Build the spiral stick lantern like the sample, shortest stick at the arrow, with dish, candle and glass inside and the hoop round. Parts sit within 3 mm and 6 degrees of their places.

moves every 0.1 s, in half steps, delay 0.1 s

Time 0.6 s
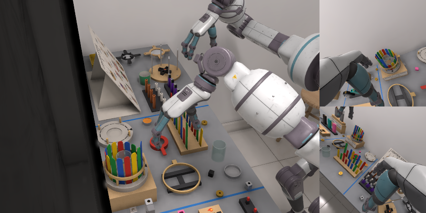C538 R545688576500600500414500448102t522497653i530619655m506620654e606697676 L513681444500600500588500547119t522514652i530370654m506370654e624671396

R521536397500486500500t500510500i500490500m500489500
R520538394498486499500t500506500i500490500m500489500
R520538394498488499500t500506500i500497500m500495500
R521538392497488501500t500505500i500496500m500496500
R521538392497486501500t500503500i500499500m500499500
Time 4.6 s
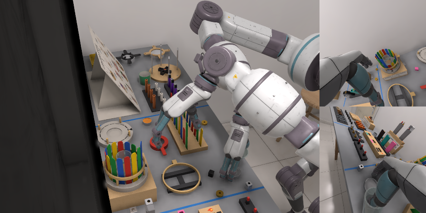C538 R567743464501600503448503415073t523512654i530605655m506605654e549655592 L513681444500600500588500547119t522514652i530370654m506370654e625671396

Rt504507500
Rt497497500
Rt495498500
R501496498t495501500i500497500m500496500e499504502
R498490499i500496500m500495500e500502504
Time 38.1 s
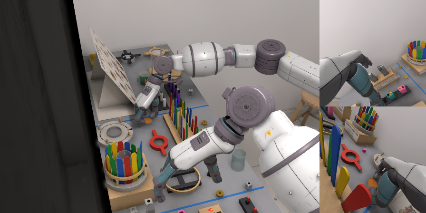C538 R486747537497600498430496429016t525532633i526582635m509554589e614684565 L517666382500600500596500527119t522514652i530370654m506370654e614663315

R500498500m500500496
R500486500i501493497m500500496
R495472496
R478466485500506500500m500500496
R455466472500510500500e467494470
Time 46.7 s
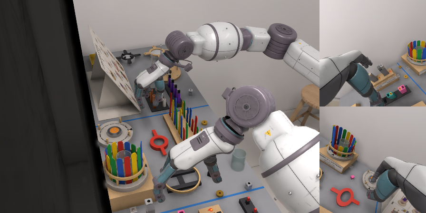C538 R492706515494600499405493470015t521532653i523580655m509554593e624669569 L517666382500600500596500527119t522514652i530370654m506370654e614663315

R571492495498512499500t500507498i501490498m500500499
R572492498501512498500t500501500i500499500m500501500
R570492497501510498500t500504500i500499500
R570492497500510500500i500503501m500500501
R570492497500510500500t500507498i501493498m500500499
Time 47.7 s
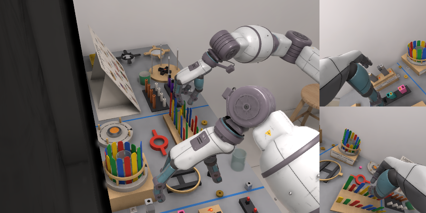C538 R528702513492600499401492490005t522540654i524576654m508554593e646684583 L517666382500600500596500527119t522514652i530370654m506370654e614663315

R541526499500506500500t500499500
R528528500501504498500
R518528498501504498500
R509528499
R503520499
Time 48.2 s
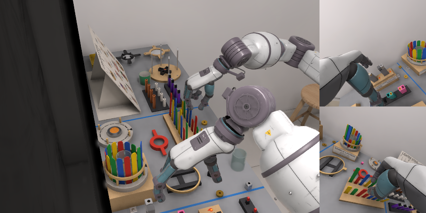C538 R535709512492600500401492494007t522539654i524577655m509554593e651690585 L517666382500600500596500527119t522514652i530370654m506370654e614663315

hold
R500502500
hold
R500502500t500503500
R501514498t500506500i500497501
R501530496t500506500
R501540496t500506500i501495500
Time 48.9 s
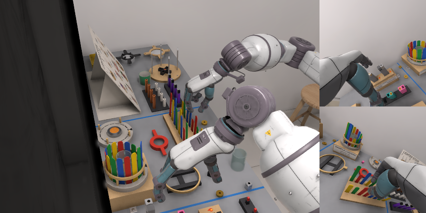C538 R535712512492600500401492494003t522542654i523576655m509554593e652691585 L517666382500600500596500527119t522514652i530370654m506370654e614663315

R499540497t500505500i501493500
R501532498t500505500i501493500
R500520500t500505500i501494500
R500508500t500502499i501496499
R500500500t500506497i501493497m500500498
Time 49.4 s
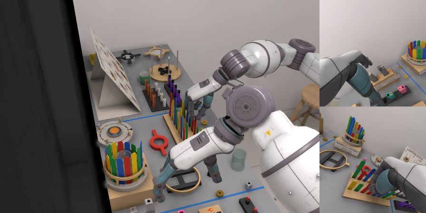C538 R535720512492600500401492494000t522549654i525569656m509554593e653693585 L517666382500600500596500527119t522514652i530370654m506370654e614663315

R500486500t501510496i502489496m500499496
R500472500t501512496i501488496
R500460500m500500496
R501454498m500500496
R501440498m500500496
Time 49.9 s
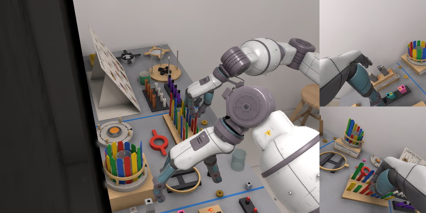C538 R535714512492600500401492494000t521550653i525567655m509554588e651691585 L517666382500600500596500527119t522514652i530370654m506370654e614663315

R500424500m500500496
R500406500
R498396499t502512496m500500496
R485392500
R466402499m500500497e459442479
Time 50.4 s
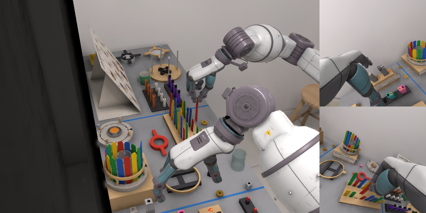C538 R535692512492600499401492494000t521550653i525566655m509554582e646681583 L517666382500600500596500527119t522514652i530370654m506370654e614663315

R434434500m500501498
R406474499
R390502500500500500500m500502498
R388520501
R390530502
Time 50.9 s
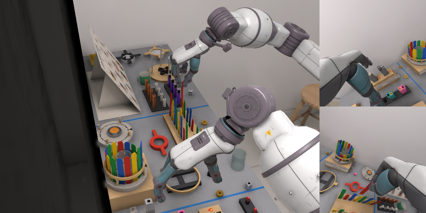C538 R515681512493600499400493494000t521550653i525566655m509555579e632667574 L517666382500600500596500527119t522514652i530370654m506370654e614663315

R390530502e441472458
R390530500e440478455
R389532499e438480450
R388532501
R388532501499500504500
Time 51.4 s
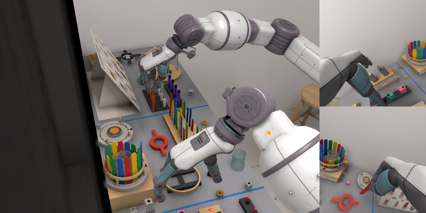C538 R487688512493600499400493494000t521550653i525567655m509556578e616660561 L517666382500600500596500527119t522514652i530370654m506370654e614663315

R388530501
R388530501
R388530501
R390532502
R392530503
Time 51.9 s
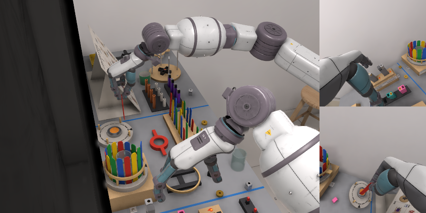C538 R459695512493600499400493493000t521550653i525566655m509556578e597658540 L517666382500600500596500527119t522514652i530370654m506370654e614663315

R398530503
R424538502
R452546501
R479548505
R491542505501500503500
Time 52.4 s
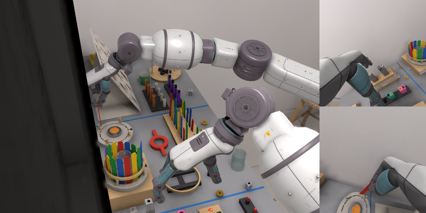C538 R440704512493600499401492493000t521550653i525566655m509556578e583665520 L517666382500600500596500527119t522514652i530370654m506370654e614663315

R499528504
Rt503512496i502490496
hold
hold
R501508503
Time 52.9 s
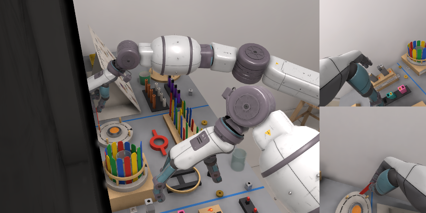C538 R440709512492600499401492493000t522550653i525567655m509556578e583667522 L517666382500600500596500527119t522514652i530370654m506370654e614663315

R500516504
R499522504
R498520499
R498520499
R498520499
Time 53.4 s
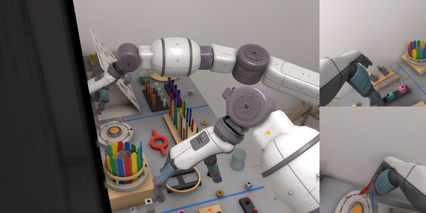C538 R439713513492600499401492493000t522550653i525567655m509556578e583669523 L517666382500600500596500527119t522514652i530370654m506370654e614663315

R496520500
R496518499
R496512499
hold
hold
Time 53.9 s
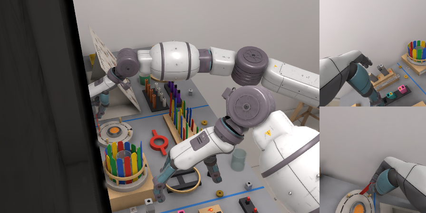C538 R439717513492600499401492493000t522550653i525567655m509556578e582670522 L517666382500600500596500527119t522514652i530370654m506370654e614663315

hold
hold
R502504501t502508497i501492497
R506510502t501503499i500497499
R507510503t500499500i500501500
R506508502
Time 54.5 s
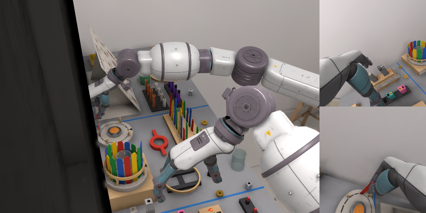C538 R439718513492600499401492493000t522550653i525568655m509556578e583670524 L517666382500600500596500527119t522514652i530370654m506370654e614663315

Rt500499500i500501500
R500502500t500499500
R500498500t501497500i500503500
R500492500t500493500i499507500m500498503
R500476500t500492500i499508500m500500505
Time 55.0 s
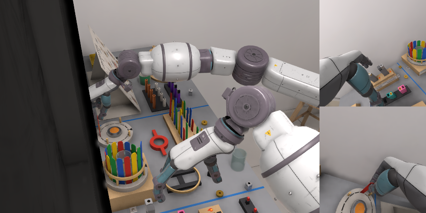C538 R440719513492600499401492493000t522547653i525570655m509556579e584670524 L517666382500600500596500527119t522514652i530370654m506370654e614663315

R504462501m500499510
R516454504
R534458511502500501500t500498500m500501505e532480549
R560468522504500501500m500500503
R585480529506500502500m500500503
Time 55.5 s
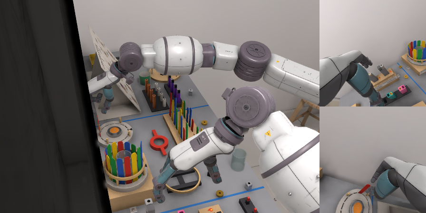C538 R444710514491600500401491493007t521539653i524577655m509555589e590665533 L517666382500600500596500527119t522514652i530370654m506370654e614663315

R599486532506500502500m500499504
R603486532506500500500m500500502
R603486532506500500500m500500501
R602486531506500500500
R603488532507500498500e580524576
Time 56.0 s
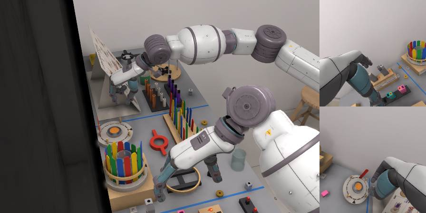C538 R466706521488599506401489493007t521539653i524577655m509554592e608663555 L517666382500600500596500527119t522514652i530370654m506370654e614663315

R603488532505498498500
R603488534505498498500
R601486533506500500500
R602486531506500500500
R600492531507500498500
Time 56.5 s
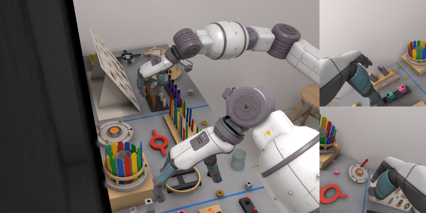C538 R495702530487598512401487492007t521539653i524577655m509554592e632673575 L517666382500600500596500527119t522514652i530370654m506370654e614663315

R590510529505500498500
R574530525505500498500
R545544518
R520544508
R504530501
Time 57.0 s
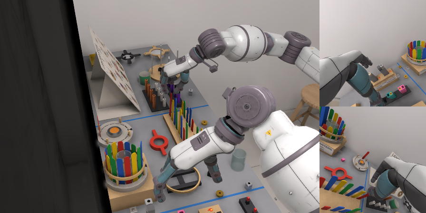C538 R512706536486598516401487491007t521539653i524577655m509554592e644683582 L517666383500600500596500527119t522514652i530370654m506370654e614663315

hold
hold
hold
hold
hold
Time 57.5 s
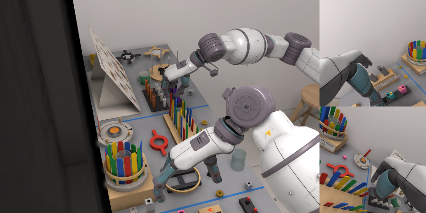C538 R513710536487598516401488491007t521539653i524577655m509554592e645685582 L517666382500600500596500527119t522514652i530370654m506370654e614663315

R501514503t500502500i500496500
R503528503t500504500i500495500
R503540503i500495500
R501538503t500503500i501494500
R499530502t500503500i501494500
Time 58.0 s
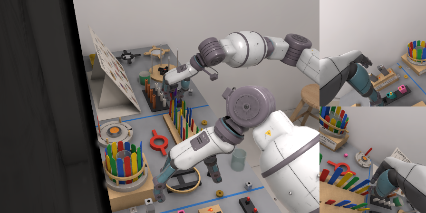C538 R513717537487598516401489491000t522542653i524572655m509554592e646687583 L517666382500600500596500527119t522514652i530370654m506370654e614663315

R500518500t500503500i501494500
R500508500t500503501i501495500
R500500500t500503501i500497500
R500484500t500504500
R500468500t500502499i500498499
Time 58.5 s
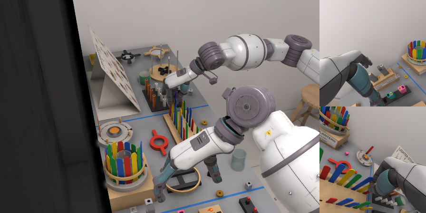C538 R513718537487598516401489491000t522546654i525566655m509554592e647687583 L517666382500600500596500527119t522514652i530370654m506370654e614663315

R500458500t500506498i501494498m500500499
R498454499t501510497i502490497m500500496
R489442496500498500500t502515495i502490496
R473430487500496500500t501515495i501491497m500500496
R444434474500492500500m500500496e446448472
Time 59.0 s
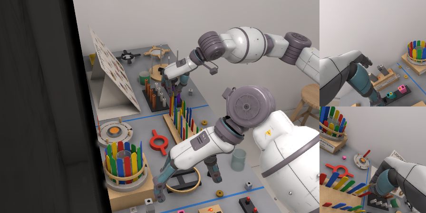C538 R512707536487598515401488490000t522547653i526564655m509554589e645684582 L517666383500600500596500527119t522514652i530370654m506370654e614663315

R418452463500486500500t501512496i502488496m500500496
R401478457500484500500m500500496
R393492456499484502500
R393502456501484503500m500500496
R393502456501482503500
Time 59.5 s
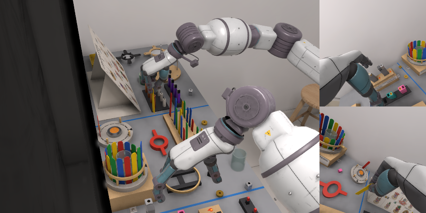C538 R487698526486598514403489477000t521547653i526563655m509555583e624666569 L517666382500600500596500527119t522514652i530370654m506370654e614663315

R393502454499482504500t502512496i501489496m500500497e418470429
R393502456499482504500m500501498e416484424
R393504456499484504500e416492418
R393502456499484504500e412496407
R395500456499484504500
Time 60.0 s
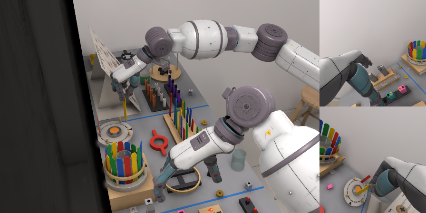C538 R462698515483598511407488464000t521546653i525562654m509555579e606662552 L517666382500600500596500527119t522514652i530370654m506370654e614663315

R399504461501484503500i501491497m500500499
R422518469501488503500
R448534480501492503500
R476542495
R493538502
